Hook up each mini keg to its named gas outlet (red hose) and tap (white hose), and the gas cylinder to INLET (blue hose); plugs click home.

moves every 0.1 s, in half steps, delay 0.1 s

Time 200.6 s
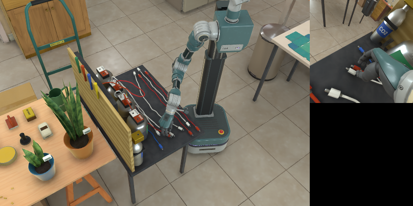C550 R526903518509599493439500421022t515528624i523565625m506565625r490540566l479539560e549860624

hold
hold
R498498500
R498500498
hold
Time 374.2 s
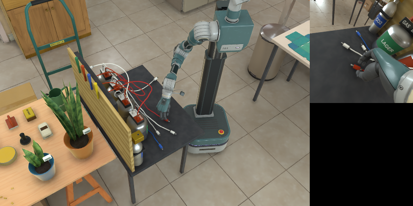C550 R523904550509599495449500414021t515529624i524565625m506565625r490540566l478539559e553852653

R505518491509514517500e507512483
R503518491509514517500e503510481
R502524498506508511500e492502489
R500528502e490498498
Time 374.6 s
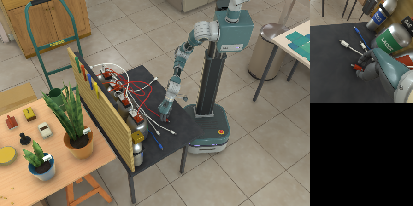C550 R523908548498600500442498419021t515529624i524565625m506565625r490540566l478539559e553854650

R501520504e494498501
R502508502e498500500
hold
Rt501499500
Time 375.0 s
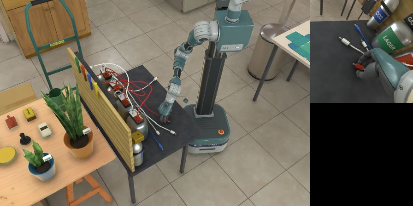C550 R523910549498600500442498419021t514529624i524565625m506565625r490540566l478539559e552854650

Rt501502500i500499500m500498500
R502510502t501504500i500496500m500496500
R503512504
R501514504i500496500m500496500
Rt500504500i500496500m500496500
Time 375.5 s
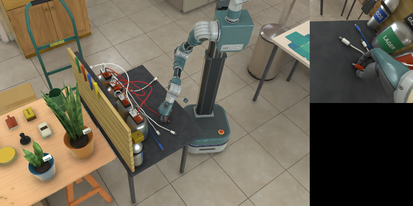C550 R523910549498600499442498419016t515530624i524561625m506561625r490540566l478539559e552853650

R500514502i500496500m500496500
Rt500501500i500501500m501500500
Rt501513496i499495498m500495497r500500499l500500499
Rt503525491i498489496m499490495r500500497l501500497
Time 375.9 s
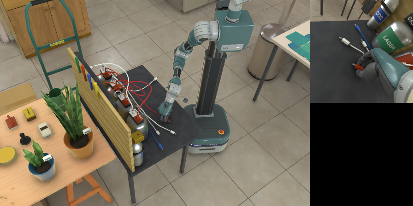C550 R523910549498600500442499419014t515530624i524559625m507559625r490540566l478539559e552853650

Rt504533486i497485494m499486493
Rr500500497l501501497
Ri497485494m499486494r500500497
Rm499486493r500500497l500500498
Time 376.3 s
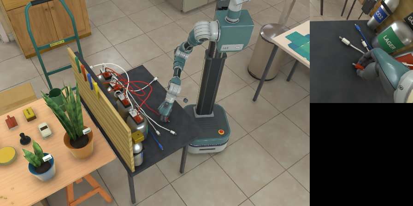C550 R523910549498600499442498418010t515533623i523559625m507558624r490540562l479540556e552853650

Rt504528488i498485494m499487494r500500497l500500498
R502506500t503526490i499487495m500488495r500500497l500500498
R501496496t503524491m499489495l500501498
R501486496t502522492i499488496m499490495r500501498l500501498
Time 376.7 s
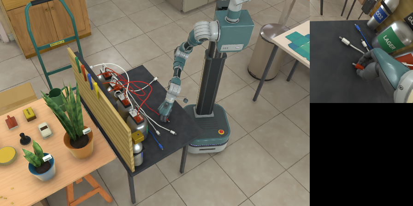C550 R522910549498600500442499419010t515533624i523559625m507558625r490540559l479540553e552854650

R502478498i498489496
R502484502t502521492r500501498l500501499
R502492500i498490496m500491495r499501499l500501499
Rt502520493m500491496r499501499
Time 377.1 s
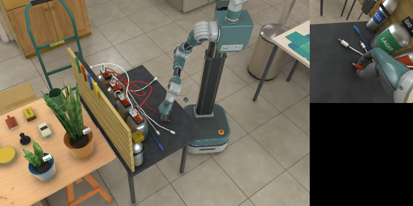C550 R523907548498600500442498419011t515533624i523559625m506558625r490541557l478542551e552853650

hold
hold
R497474523499514508500r500501499e501488522
R491448546497524519500t502519494e502478542
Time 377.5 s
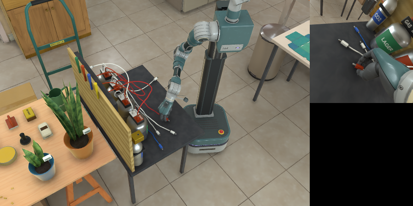C550 R522905550496600500439497421011t515533624i523559625m506559625r490542556l478542551e552853652

R487446550498528527500e500476542
R486460543499524531500e498482529
R481466535501524532500e503490518
R481468535503524532500e500492512
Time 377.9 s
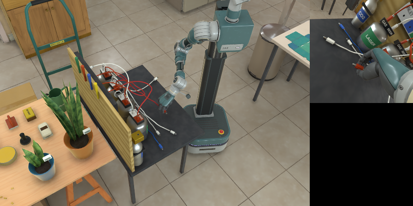C550 R518895559475597501428482433011t515533624i523559625m506558625r490543556l478542551e553849659

R479464534503524532500e497494507
R477464534505522532500e486494502
R475460534505524532500e494500499
R475458534505524532500e508506497
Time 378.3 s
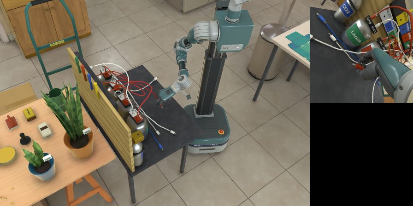C550 R512887567455589509423466445011t515533624i523559625m506558625r490543556l478542551e551848660

R475454532505524532500e515510494
R473450534505526530500e509508493
R471446535505526530500e492504489
R467442535505526530500e488504488
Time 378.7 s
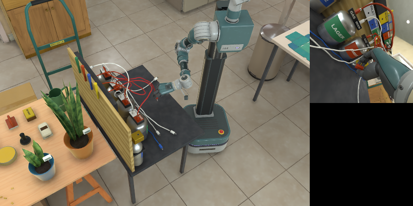C550 R505876575440577521423451459011t515533624i523559625m506558625r490543556l478542551e553849659

R465436534505528530500e492506485
R465428534502528528500e493506483
R462418530500530528500e495510479
R460412528498530527500e504518473
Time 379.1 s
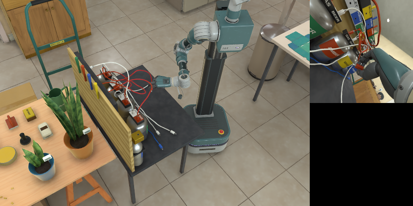C550 R498863582432565533427438471011t515533624i523559625m506558625r490543556l478542551e552850657

R457406525497530523500e504522463
R457400521495528521500e507528450
R455396511493528519500e498530434
R454396501488526516500e493532412
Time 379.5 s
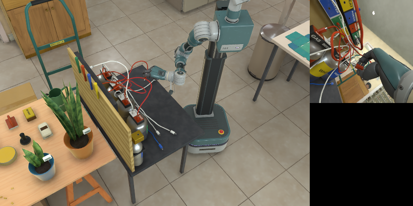C550 R488840588431555548434425491011t515533624i523558625m506558625r490543556l478542551e553856645

R454394489486526512500t503520493i499491497e495536377
R455396481481526509500e486528356
R457404468477524506500e475510338
R457416458474522502500e467490335
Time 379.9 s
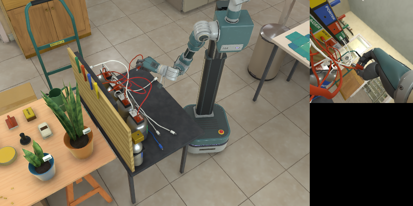C550 R479822585437557552438422510011t515533624i524559625m506558625r490543556l478542551e551861625

R462432451471520496500e469474339
R468448446467518493500e486460342
R473466445466514491500e504454356
R476480447466512489500e504450378
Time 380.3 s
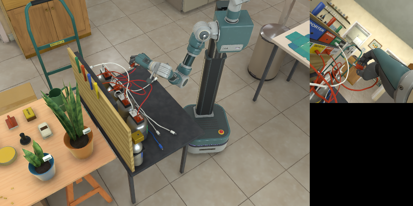C550 R472810574447571547438430536011t515533624i524559625m506558625r490543556l478542551e546856591

R478494451464512487500e512448393
R479504453463510485500e514446407
R481512454465508485500
R482518458465508485500
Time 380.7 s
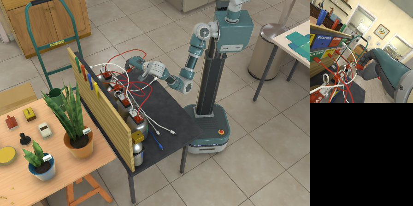C550 R467811561460587528435451559011t515533624i524559625m506558625r490543556l478542551e549843564

R484524462464508487500e517454441
R484530462462506488500e525454441
R488534461463504485500
R485540466463504485500
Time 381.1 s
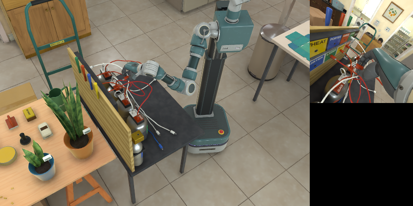C550 R464818551470595506435475572011t515533624i524559625m506558625r490543556l478542551e552834553

R481546470462504488500
R482550472462504490500
R480556475462506490500
R476562475464506489500
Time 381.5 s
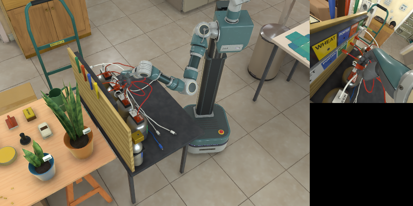C550 R459829544479596481436502577011t515533624i524559625m506558625r490543556l478542551e553830549

R469568470466510491500
R468566464472514492500
R480542475483510496500
R495514491
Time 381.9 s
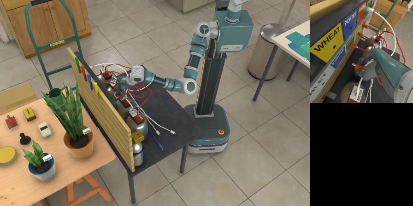C550 R454841537482592465443520580010t515534624i524559625m506558625r490543556l478542551e552828548

Rt501512495i499494498m500495498
R503496504500500500500t501508497i499494498
Rt499493504i500500502m500501503r500497510l501497509
Rt499494504
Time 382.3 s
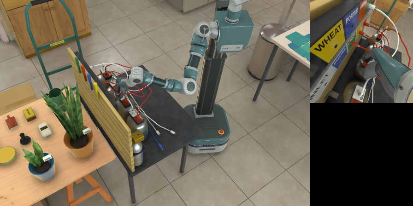C550 R453842536482591464443520580000t516544621i524554624m506552623r490541558l478541553e552828548

Rt499497503i500498501m500499502r500499508
R503498504t499502501i500496500
Rt500503499i500498499m500499500
Rt501512496i499494498m500495498r500500498l500500498
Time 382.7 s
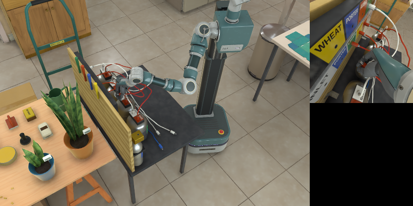C550 R453842536482591464443520580000t515541624i524552625m506551625r490540566l479539560e552828548

Rt502520492i498490496m499491495r500500497
Rt502520491i497490496m499490495r500500497l501500497
Rr500500497l501501497
Rt502514494i497492497m500493497r500500497
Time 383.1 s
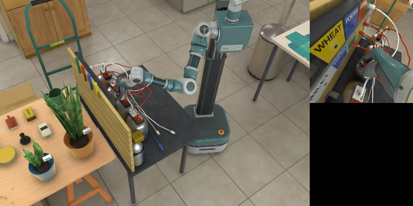C550 R453842536482591464443520580000t515545623i523551625m505549624r490540562l479539556e552828548

Rt501507497i499494498m500497498r500500497l500500498
Rt501506498i499496499m500498499r500500497l500500498
R509490507508498499500l500500498
R516484514518496497500i499496498r500501497l500501498
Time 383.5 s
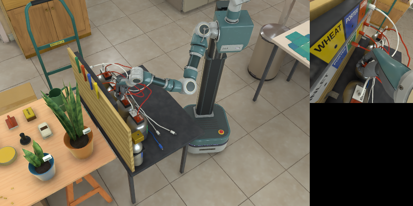C550 R454841537482592465443519580000t515543623i523551626m506550625r490540559l479540554e552828548

R521480517522494497500t501508497i499495498m500497498l500501498
R521480517522494497500m500496498
R521480515521494495500t501509497r500501499l500501499
R521480515523494494500l500501499
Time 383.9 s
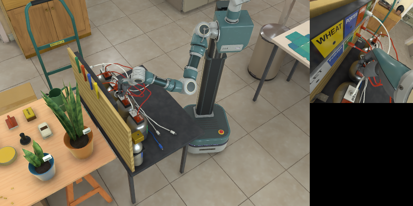C550 R458837540486597480440508579000t515544623i524551625m506550624r490541557l478541552e552828548

R521482515523494494500r500502499
R521484515522494497500
R514488510
R507494505504498499500t501511496i498494498m500495498
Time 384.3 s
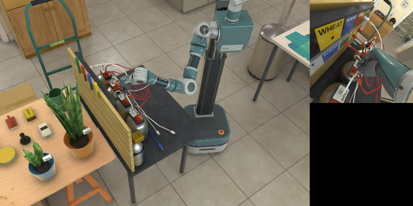C550 R461834543489599493437498578000t515544624i524551625m506550625r490543556l478542551e552829549

Rt501513495i498493497m500494497r499500500
Rt502515494i498491496m500493496
Rt502517493i498490496m499492496
Rt502519492i497490496m499491495
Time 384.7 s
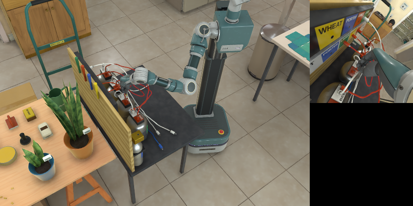C550 R461834543489599493437498577000t516545623i525550625m507549625r490543556l478542551e552829549

R503498504t501515494i497492497m499493497r500501499l500501499
R501498506t500504498i498497499m499498499r500501498l500501498
Rt500499499i500499499m498501500r500501500l501500500
Rr500499503l501498503
